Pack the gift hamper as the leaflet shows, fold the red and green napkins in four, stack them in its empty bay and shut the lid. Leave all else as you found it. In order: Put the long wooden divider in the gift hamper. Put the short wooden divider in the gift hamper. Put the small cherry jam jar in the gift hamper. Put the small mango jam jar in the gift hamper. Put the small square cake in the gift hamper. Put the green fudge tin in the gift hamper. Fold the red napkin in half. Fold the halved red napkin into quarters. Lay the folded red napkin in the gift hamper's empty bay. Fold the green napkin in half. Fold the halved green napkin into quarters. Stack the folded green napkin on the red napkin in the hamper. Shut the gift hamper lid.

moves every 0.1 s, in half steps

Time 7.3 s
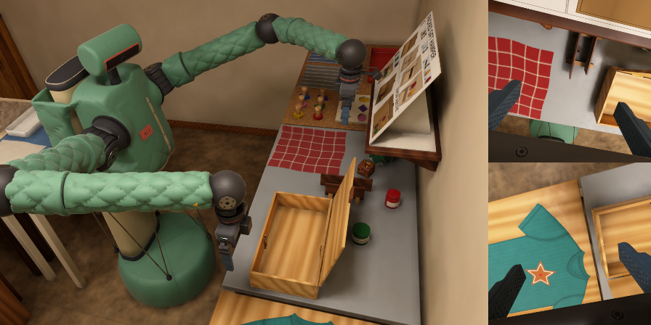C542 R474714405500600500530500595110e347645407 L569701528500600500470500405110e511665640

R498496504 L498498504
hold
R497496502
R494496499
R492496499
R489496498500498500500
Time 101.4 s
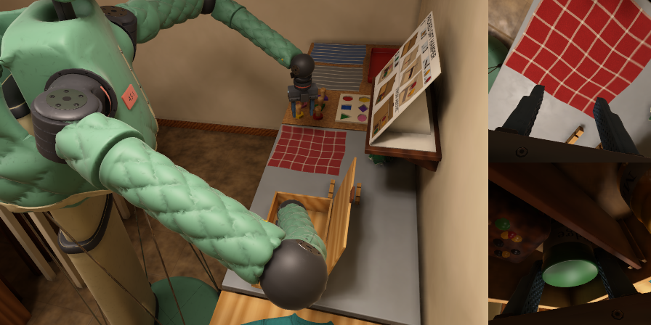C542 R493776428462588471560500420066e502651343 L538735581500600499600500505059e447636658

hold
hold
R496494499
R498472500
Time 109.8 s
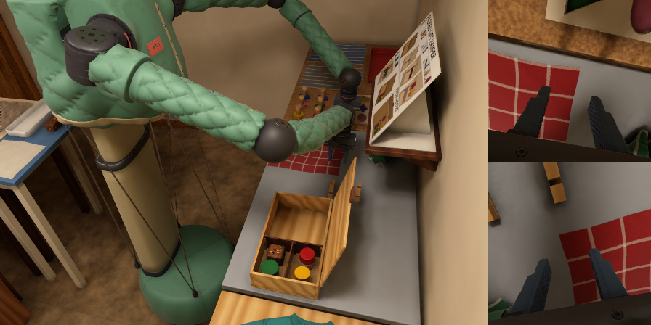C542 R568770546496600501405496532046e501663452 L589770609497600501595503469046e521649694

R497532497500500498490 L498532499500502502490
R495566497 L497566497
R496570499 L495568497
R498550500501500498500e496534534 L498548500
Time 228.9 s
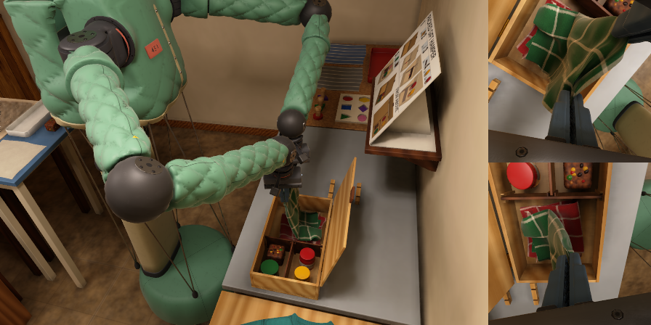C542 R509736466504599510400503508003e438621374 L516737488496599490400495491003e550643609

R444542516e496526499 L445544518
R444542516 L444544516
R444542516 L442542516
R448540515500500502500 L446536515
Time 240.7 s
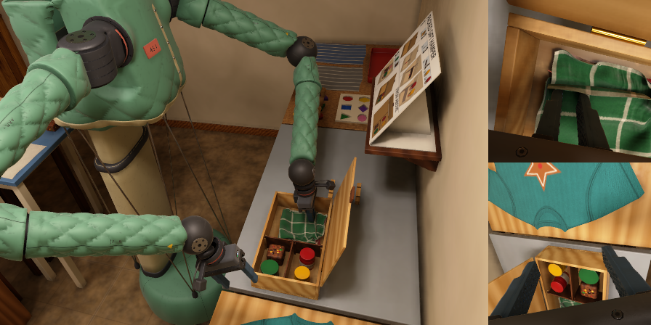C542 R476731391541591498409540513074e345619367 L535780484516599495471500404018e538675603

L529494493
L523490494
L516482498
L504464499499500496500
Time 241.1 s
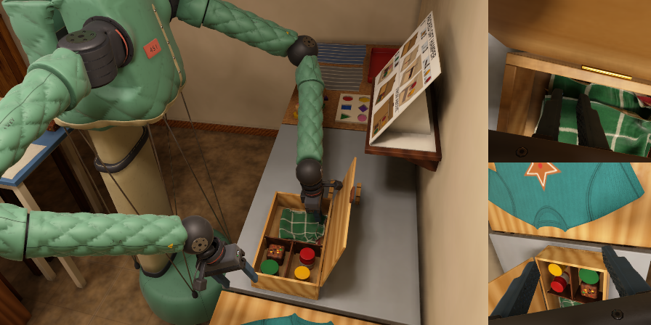C542 R476731391541591498409540513074e345619367 L541778482516599495471500404018e539674602

L492442500497500495500
L477422497496500493500
L466408494497500488500
L459398485497500486500e513468485
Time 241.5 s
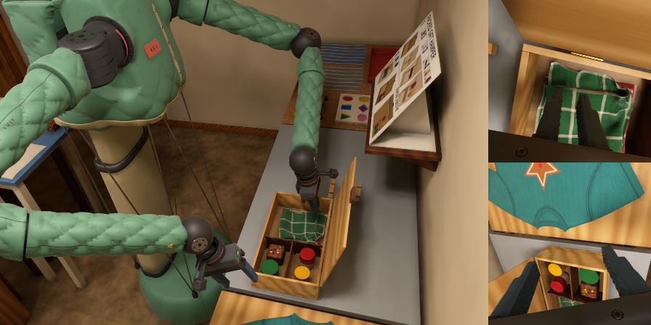C542 R476731391541591498409540513074e345619367 L537763481522597493471499404018e542667603

L463408484497500486500
L477442491
L491478498
hold
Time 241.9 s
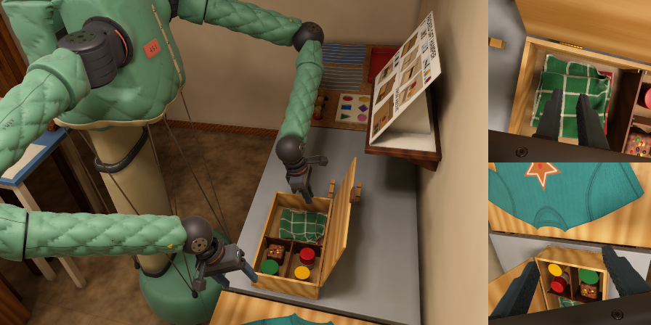C542 R476731391541591498409540513074e345619367 L532750478528596491471500404018e544662602

hold
hold
hold
L511462477501500504507
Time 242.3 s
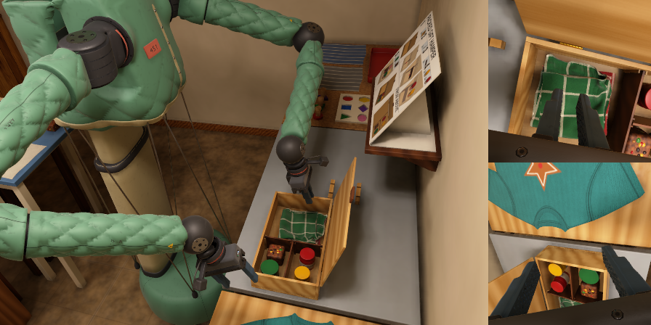C542 R476731391541591498409540513074e345619367 L532751478528596491471500404018e544662602

L523430453502500508517
L527416442503500512500
L525416444503500514520
L523412445503502514500
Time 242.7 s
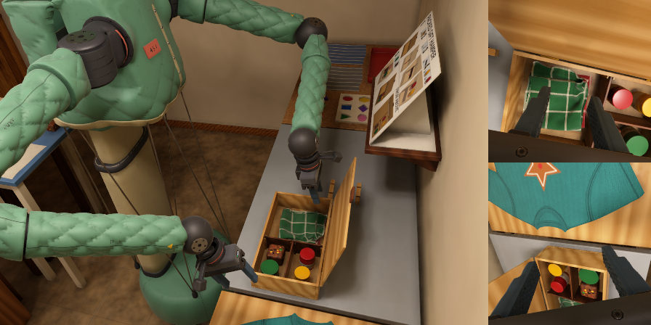C542 R476731391541591498409540513074e345619367 L537737468521597493471500404045e546654593

L523412449503500514515
L522412454506500515500
L526412454506500515513
L534414453504500516500
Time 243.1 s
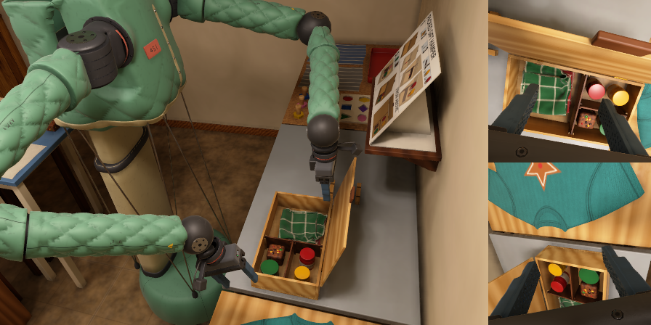C542 R476731391541591498409540513074e345619367 L543716455509600497471500404074e546645583

L543420457503500514500
L556430459503500512500
L565440461e484480436
L544466479500500502500
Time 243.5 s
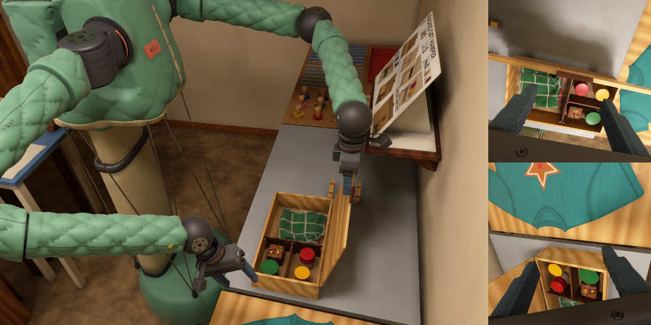C542 R476731391541591498409540513074e345619367 L553703447501600500471500404074e545638573

L513486495
L499496504
hold
hold
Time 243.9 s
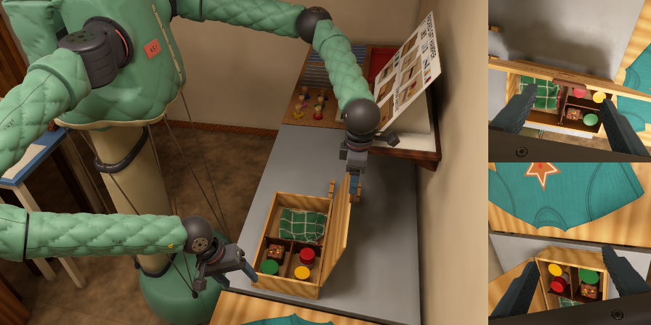C542 R476731391541591498409540513074e345619367 L557700445500600500471500404074e545637572

hold
L499524502500500500497
L500550502
L499560502
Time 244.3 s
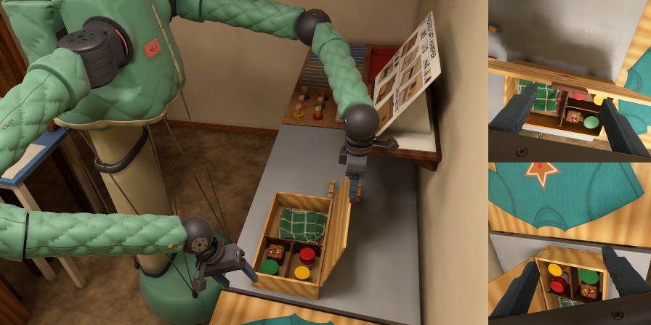C542 R476731391541591498409540513074e345619367 L557706445500600500471500404071e544640571

L499554502500500500497
L497534505
hold
hold
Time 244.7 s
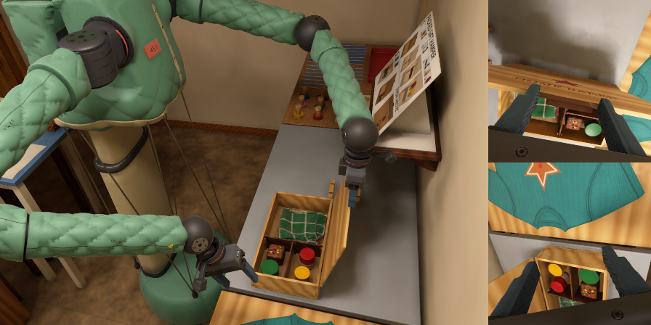C542 R476731391541591498409540513074e345619367 L557714445500600500471500404068e543644571

L499496502500500500497
hold
L499496502500500500497
hold
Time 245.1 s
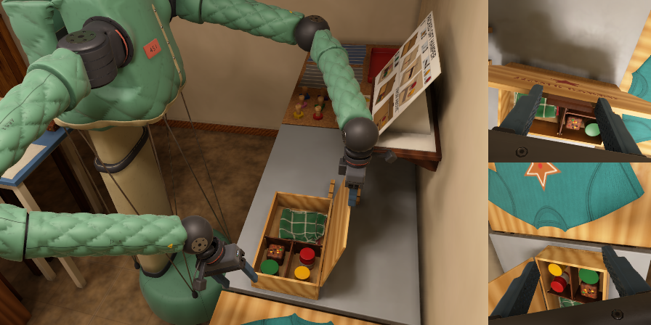C542 R476731391541591498409540513074e345619367 L557714445500600500471500404062e543644571

L499496502500500500497
hold
L497496503500500500497
hold
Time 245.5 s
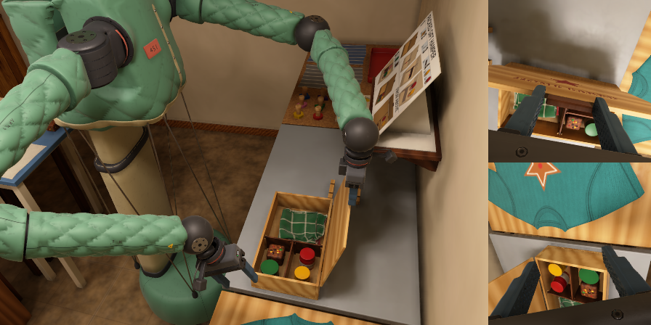C542 R476731391541591498409540513074e345619367 L557714445500600500471500404056e543644571

L499496502498500500497
hold
L499498504500500500497
hold
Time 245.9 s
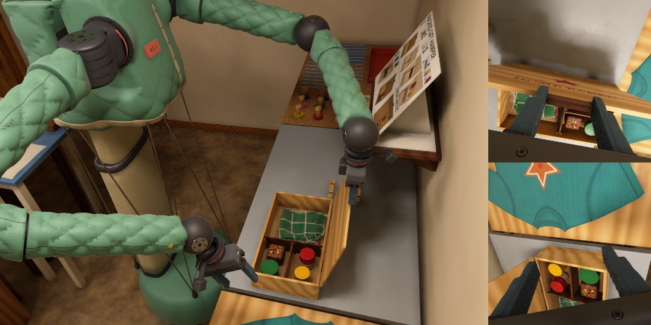C542 R476731391541591498409540513074e345619367 L557714445499600500471500404050e543644571

L499496502500500498497
hold
hold
hold
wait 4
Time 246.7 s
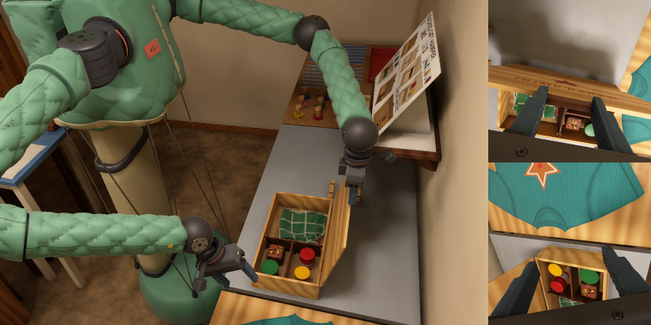C542 R476731391541591498409540513074e345619367 L557714445500600500471500404050e543644571

L460488514499498496500
L420480526498498490500
L399484533497500488500
L401494533497500488500
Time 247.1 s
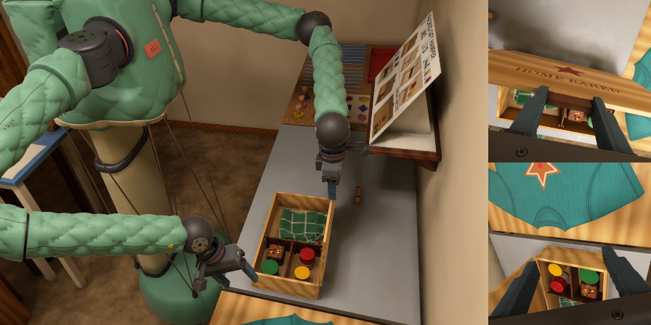C542 R476731391541591498409540513074e344619367 L542712449507600498471500404050e545643576

L405506532498500490500e498520507
L405514532498500490500
L408524529498500490500
L412532528498500490500
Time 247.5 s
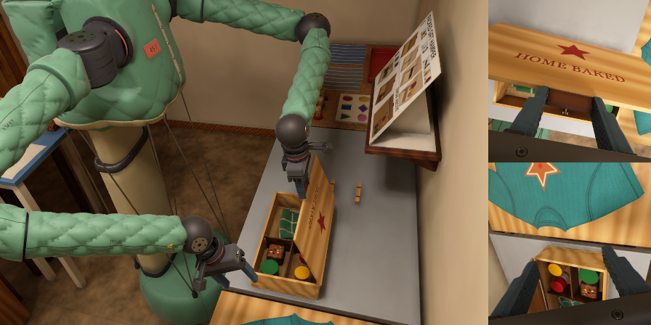C542 R476731391541591498409540513074e345619367 L524715455514599496472500404050e545646580

L414542527498500490500
L416550527497500488500
L424558525497500488500
L430564524497500488500
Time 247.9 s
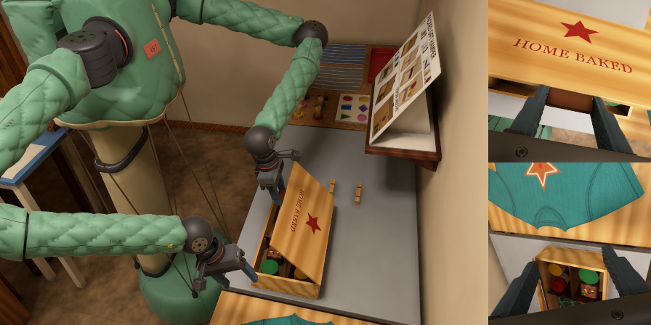C542 R476731391541591498409540513074e345619367 L505728460524597493471500404050e543651579

L435572522497500488500
L443576520498500490500e474556480
L453580518498500490500
L459584516498500490500
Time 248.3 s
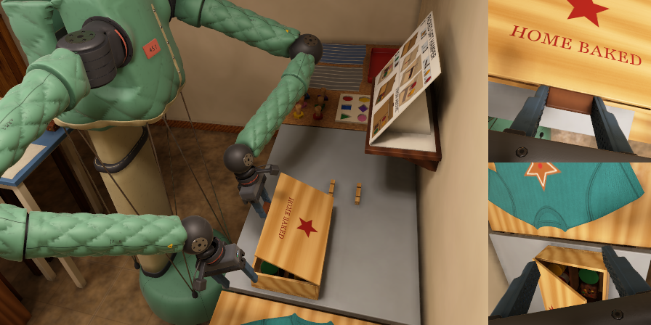C542 R476731391541591498409540513074e345619367 L495743463531595491471500404050e539662576

L470572512498500490500
L482554509499500494500
L487540507499500496500
L491534506499500496500
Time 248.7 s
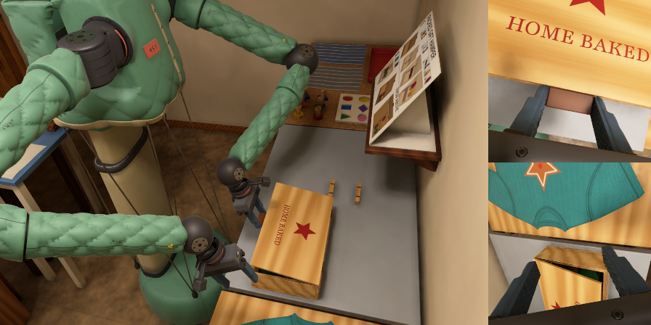C542 R476731391541591498409540513074e345619367 L490757465537592489471500404050e535669573

L493532506499500496500
L495530505500500498500
L495532505500500498500
L497530505499500496500
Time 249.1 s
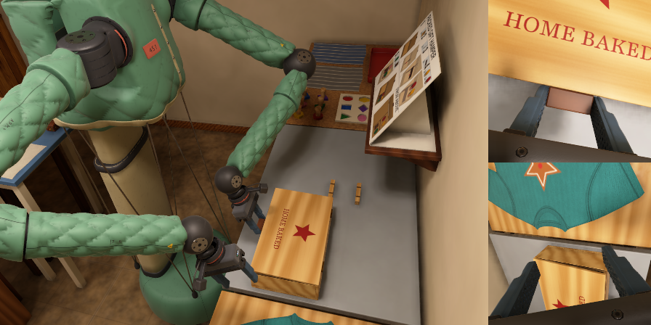C542 R476731391541591498409540513074e345619367 L489765465540591488471500404050e533673572

L497518505
hold
hold
hold
L499496504500500502516
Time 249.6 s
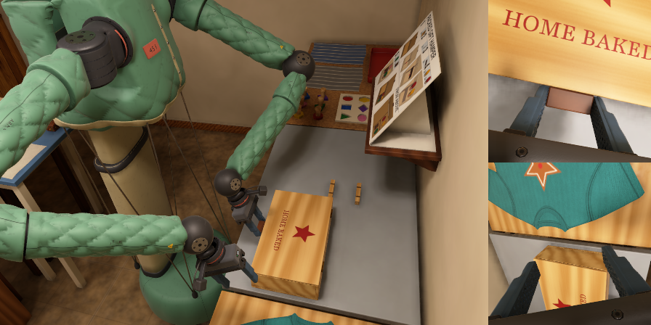C542 R476731391541591498409540513074e345619367 L489767465541591488471500404050e532674572

hold
hold
L499496502
L493482504e497504495
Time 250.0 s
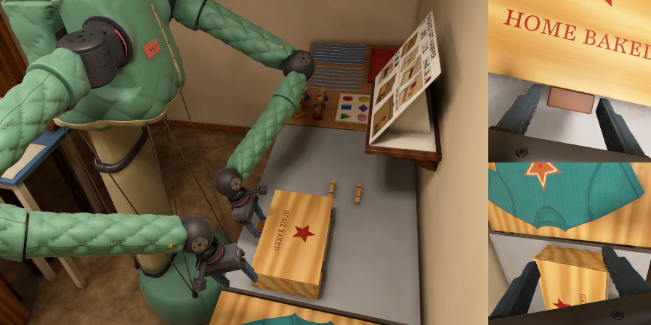C542 R476731391541591498409540513074e345619367 L489766466540591488471500404066e532674572

L483458506
L477434508
L478414510
L482404509
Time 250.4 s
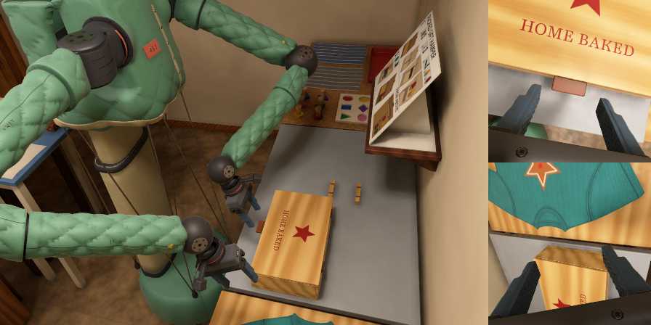C542 R476731391541591498409540513074e345619367 L484752467540591488471500404066e534670572

L483394506e516456490
L489412505e510468489
L495456503
hold
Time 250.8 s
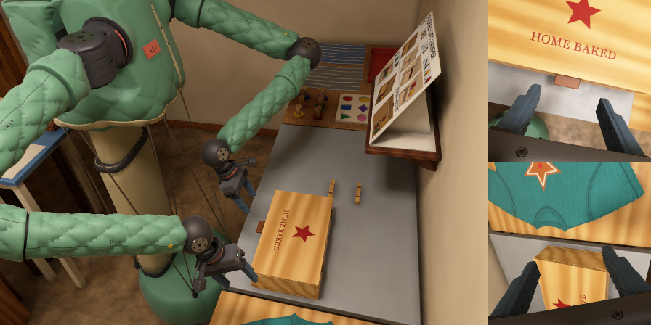C542 R476731391541591498409540513074e345620367 L483738467540591488471500404066e537663571

hold
hold
hold
hold
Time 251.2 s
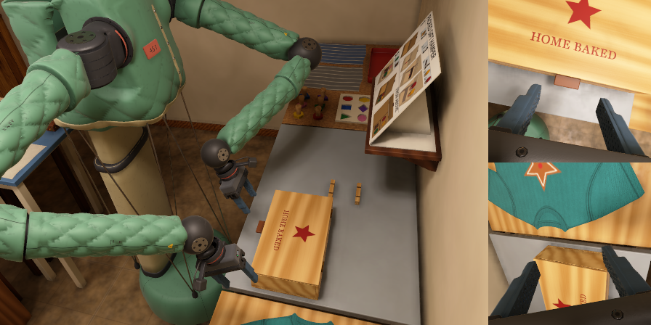C542 R476731391541591498409540513074e345620367 L483738467540591488471500404066e537663571

hold
hold
hold
hold
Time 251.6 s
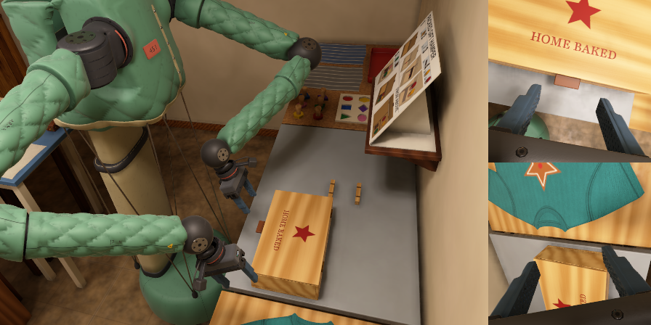C542 R476731391541591498409540513074e345620367 L483738467540591488471500404066e537663571

done
